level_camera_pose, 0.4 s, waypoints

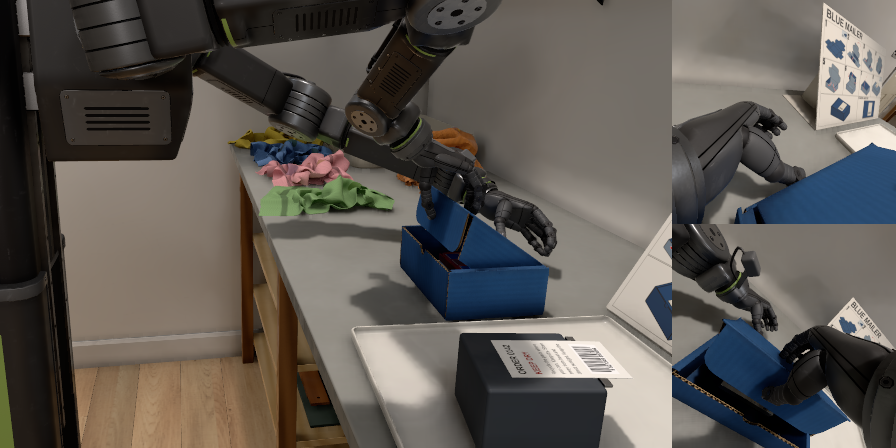R 180 263 986, 17 98 3, 97 -18 19, 46, tips 15 9 105, 17 66 105, 3 68 105, -10 65 102, -23 65 92. L 316 333 1043, 4 53 -85, -100 1 -4, 58, tips 12 -5 104, 18 -75 105, 3 -75 105, -11 -76 102, -23 -76 91. Base. Camera 390, 1 28 96, 100 -3 0
R545566497517598503597482519046t500500500i500500500m500500500r500500500l500500500 L579583511504553415400501496058t500500500i500500500m500500500r500500500l500500500 B500500500

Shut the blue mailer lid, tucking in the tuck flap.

R542572496533594506593467518032t498505499i500501500m500499501 L579583511504553415400501496061t501503500r500501500
